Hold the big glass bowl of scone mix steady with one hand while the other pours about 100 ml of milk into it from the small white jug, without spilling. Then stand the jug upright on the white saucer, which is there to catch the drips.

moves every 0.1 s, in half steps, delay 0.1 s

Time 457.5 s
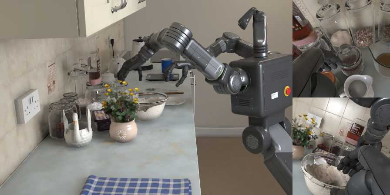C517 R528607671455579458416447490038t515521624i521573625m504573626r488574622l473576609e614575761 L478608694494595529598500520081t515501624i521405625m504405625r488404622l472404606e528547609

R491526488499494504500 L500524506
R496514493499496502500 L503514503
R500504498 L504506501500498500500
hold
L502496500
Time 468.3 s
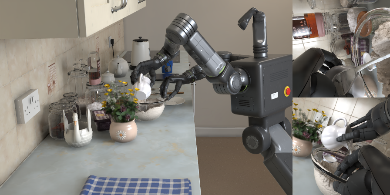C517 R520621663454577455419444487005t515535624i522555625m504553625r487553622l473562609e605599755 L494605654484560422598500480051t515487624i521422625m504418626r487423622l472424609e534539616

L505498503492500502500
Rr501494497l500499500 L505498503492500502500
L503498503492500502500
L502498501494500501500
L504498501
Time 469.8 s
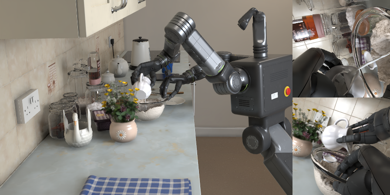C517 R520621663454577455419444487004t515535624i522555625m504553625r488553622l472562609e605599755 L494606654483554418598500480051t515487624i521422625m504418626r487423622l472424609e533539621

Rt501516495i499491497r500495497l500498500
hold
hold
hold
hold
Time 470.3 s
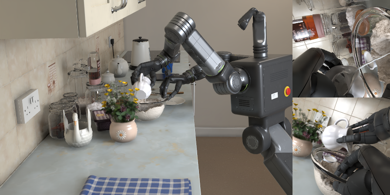C517 R520621663454577455419444487004t515535624i521555626m504553625r488553621l472562610e605599755 L494606654483554418598500480051t515487624i521422625m504418626r487423622l472424609e533539621

hold
hold
hold
Rl501498499
hold
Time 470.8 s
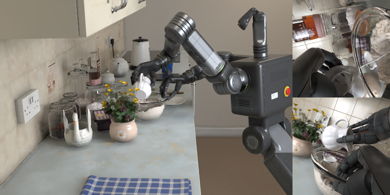C517 R520621663454577455419444486004t515535624i521555626m504553625r488553621l472562610e605599755 L494606654483554418598500480051t515487624i521422625m504418626r487423622l472424609e533539621

hold
hold
Rl500499500
hold
hold
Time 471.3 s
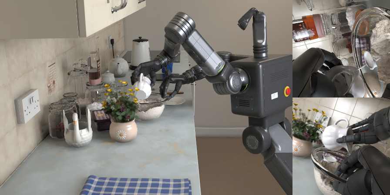C517 R520621663454577455419444486004t515535624i521555626m504553625r488553621l473562609e605599755 L494606654483554418598500480051t515487624i521422625m504418626r487423622l472424609e533539621

Lt500469493i498517497r502505499
hold
hold
hold
hold
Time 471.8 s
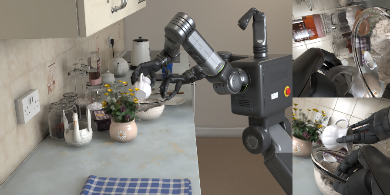C517 R520621663454577455419444487004t515535624i521555626m504553625r488553621l473562609e605599755 L494606654483554418598500480052t515487624i520422625m504419626r488423622l472424609e533539621

hold
L504494499502500500500
L504492499506500499500
L503490495514498497500
L502488493522498496500
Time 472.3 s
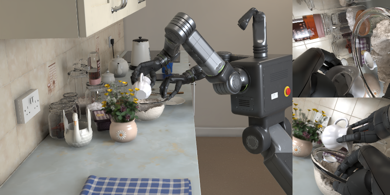C517 R520621663454577455419444487004t515535624i521555626m504553625r488553621l473562609e605599755 L494605654483556419598500480052t515487624i520422625m504419626r488423622l472424609e533539620

L502482491530500494500
L502478491535500493500
L501476489537500492500
L502476491539500492500
L503474495539500492500
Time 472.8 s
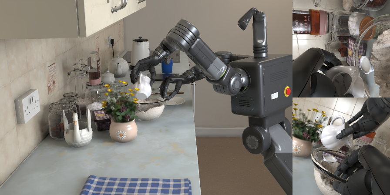C517 R520621663454577455419444487004t515535624i521555626m504553625r488553621l473562609e605599755 L494602653487576437598500481052t515487624i520422625m504419626r488423622l472424609e534545604

L502472501541500491500
L504474509541502491500
L504476517541504491500
L507478527541506491500
L507478535539508490500
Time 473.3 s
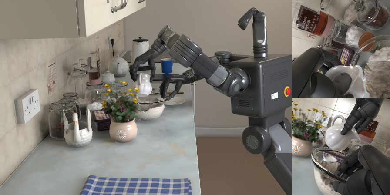C517 R520621663454577455419444487004t515535624i521555626m504553625r488553621l473562609e605599756 L494598655493594466598500479052t515487624i520422625m504419626r488423622l472424609e534557589

L508482546537512491500
L506486556534516489500
L504490565532520488500
L502492572528524489500
L502494580526530489500
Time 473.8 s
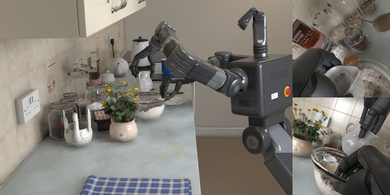C517 R520621663454577455419444487004t515535624i521555626m504553625r488553621l473562609e605599756 L495596669500600495594499467051t515487624i520422625m504419626r488423622l472424609e530565587

L504496586524534490500
L504498588522534488500
L508502587520534489500
L520506584518534489500
L535512578516534492500
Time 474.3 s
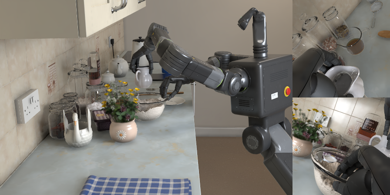C517 R520621663454577455419444487004t515535624i521555626m504553625r488553621l473562609e605599756 L496596689510599512582498443051t515487624i520422625m504419626r488423622l472424609e525565593

Rt502516494r501496498l499499500 L555518570511534495500
L572526564507532496500
L589532558504532499500
Rl500498499 L598536553502530500500
L599542547502528500500
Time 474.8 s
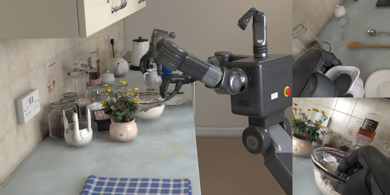C517 R520621663454577455419444487004t516535624i521555626m504553625r488553621l472562610e605599756 L510602705517597514564500423051t515487624i520422625m504419626r488423622l472424609e522562600

L592548542500526500500
L577554534500522500500
L563556527500516500500
L544554518500510498500
L528546511
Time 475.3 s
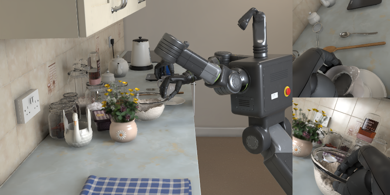C517 R520621663454577455419444486004t516535624i521555626m504553625r488553621l472561609e605599755 L528615714520597511550500413051t515487624i520422625m504419626r488423622l472424609e521557609

L516536506500502500500
L509524504
L506510500t501469493i500516498r500505499
hold
L504496499
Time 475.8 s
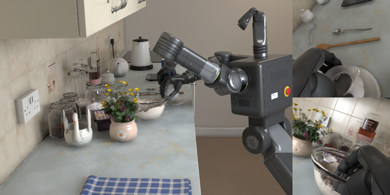C517 R520621663454577455419444486004t516535624i521555626m504553625r488553621l472561609e605599755 L530622715521597511549500413051t515487624i521422625m504419626r488423622l472424609e520556613

hold
hold
hold
L504502501502500500500
L504510501
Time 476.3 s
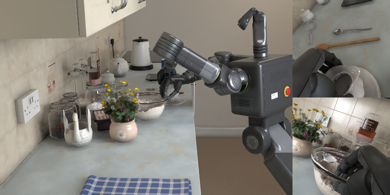C517 R520621663454577455419444486004t516535624i521555626m504553625r488553621l472561609e605599755 L530622715521597511549500413051t515487624i521422626m504419626r488423621l472424609e520556613

L506518500502500501500
L504518501502500501500
Ri499490496r500497498l501499500 L506514500
L504508499
L504504499
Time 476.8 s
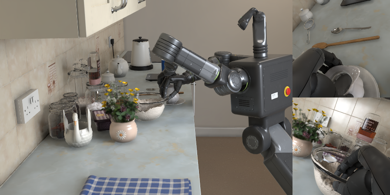C517 R520621663454577455419444487004t516535624i521555625m504553625r488554621l473562609e605599755 L531626715521597513549501413051t515487624i521422626m504419626r488423621l472424609e519557613

hold
L502500500
hold
hold
Rt500508497i499495498m500499499r500498499l500499500 L502502500t500484498i499508499m500506499r500502500
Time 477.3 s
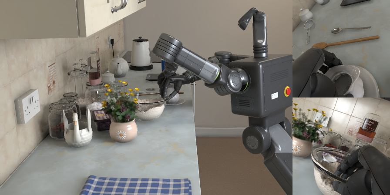C517 R520621663454577455419444487004t516535624i521555625m504553625r488554621l473562609e605599755 L531626715520597513549502413051t515487624i521422626m504419626r488423621l472424609e519557613

Rt500499500i500499500m500499500r500499500l499500500 Lt499500500i500501500m500501500r500500501
Ri500501500m500501500r500501500l500501500 Lt500501500i500499500m500499500r500499500l500499500
Rt500499500i500502500m500502500r500502500l500502500 Lt500501500i500498500m500498500r500498500l500498500
Rt500499500i500502500m500503500r500503500l500503500 Lt500501500i500498500m500497500r500497499l500497500
Rt500498500i500503500m500503500r500503500l500503500 Lt500502500i500497500m500497500r500497500l500496500
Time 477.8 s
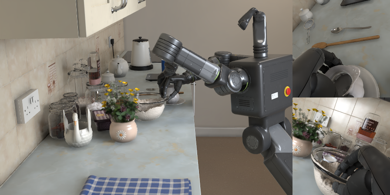C517 R520621663454577455418444487008t516533624i521557626m504555625r487555621l473563609e605599755 L531627715520597513549502413056t516489624i521420626m504417626r488421622l472423609e519557613

Rt500492500i500510500m500511500r500511500l500508500 Lt499508500i500492500m500492500r500490500l500488500
Rt500487500i500514500m500514500l500511500 Lt500512500i500487500m500488500r500486500l500483498
Ri500513500r500514500l500510500 Li500488500r500487500l500486497
Rt500495500m500509500l500505500 Lm500496500l501493498
hold
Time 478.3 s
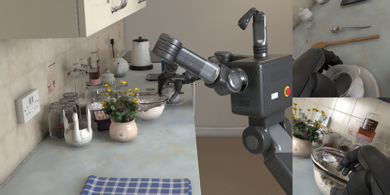C517 R520621663454577455418444487035t515521624i521572626m504569625r487570621l473575609e605599755 L531627715521597513549501413081t515501625i521406626m504404626r488406622l472405607e519557613

hold
hold
Lt500499500
R504494501 L502494500
R507488504 L501484498
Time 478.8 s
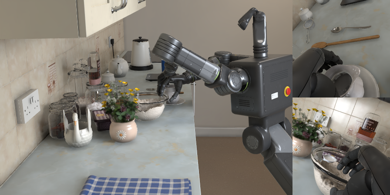C517 R520621663454577455418444487038t515521624i521573626m504573625r487573621l473576609e605599755 L531627715521597513549501413082t515502624i521405626m504405626r488405622l472404606e519557613

R513478509 L498468499
R520468515 L494450501
R533456514 L490432511
R542448512 L489416521
R553440505 L490412532
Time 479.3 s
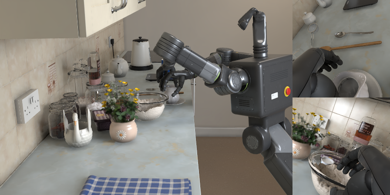C517 R524615666454577455418444487038t515521624i521573626m504573625r487573621l473576609e607595758 L529617716521597513549501413081t515501624i521405626m504405626r488405622l472404606e521556611

R560434499e526430514 L491414537
R562434490e529414509 L493430535
R557440487e529406501 L497448528
R546454488e527416493 L498470517
R533468492e524436496
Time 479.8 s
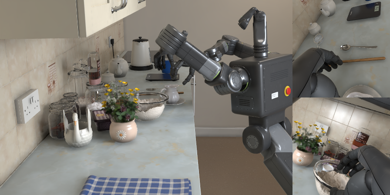C517 R537601665454577455418444487038t516521624i521573626m504573625r487573621l473576609e614579761 L526601724520597513549501413081t515501624i521405626m504405626r488405622l472404606e523550617

R521480495e515460496 L500494502
Re507478494
hold
R502496501
hold
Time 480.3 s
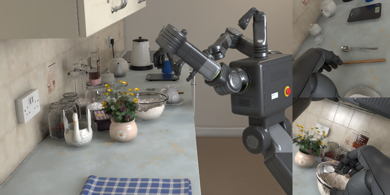C517 R540598664454577455418444487038t515521624i521573626m504573625r487573621l473576609e617569760 L526600724521597513549501413081t515501624i521405626m504405626r488405622l472404606e523550618

hold
hold
hold
hold
hold
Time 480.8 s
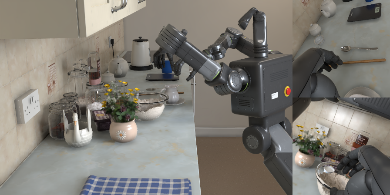C517 R540598664454577455418444487038t516521624i521573626m504573625r487573621l473576609e617569760 L526600724521597513549501413081t515501624i521405626m504405626r488405622l472404606e523550618

hold
hold
hold
hold
hold
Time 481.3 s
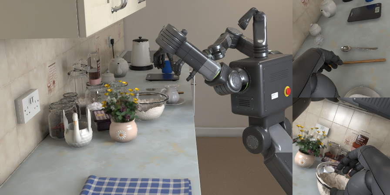C517 R540598664454577455418444487038t516521624i521573626m504573625r487573621l473576609e617569760 L526600724521597513549501413081t515501624i521405626m504405626r488405622l472404606e523550618

hold
hold
hold
hold
hold
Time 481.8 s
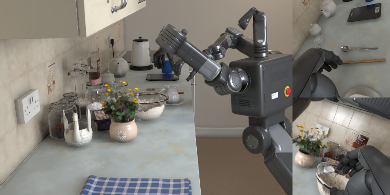C517 R540598664454577455418444487038t516521624i521573626m504573625r487573621l473576609e617569760 L526600724521597513549501413081t515501624i521405626m504405626r488405622l472404606e523550618

done
